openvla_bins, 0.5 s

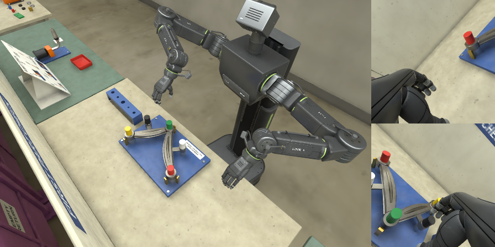R -99 -114 1095, -1 64 77, -74 51 -44, 56, tips 13 5 104, 18 73 106, 3 74 105, -10 74 102, -23 74 92. L 176 203 883, 0 64 77, 83 -43 35, 52, tips 13 -7 105, 18 -71 106, 3 -72 106, -10 -72 102, -23 -74 92. Base. Camera 991, -1 -64 -77

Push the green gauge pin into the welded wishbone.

done
